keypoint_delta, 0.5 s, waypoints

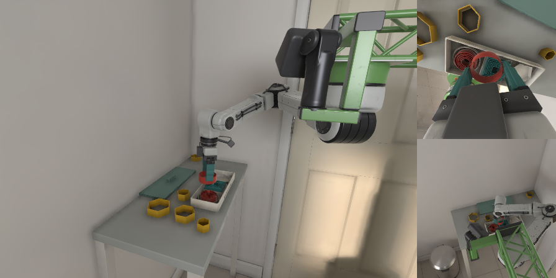R 9 343 764, 0 100 0, -18 0 98, 73. Camera 434, 1 25 97, 100 -4 0

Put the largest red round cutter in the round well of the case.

R507518441511500507488500492
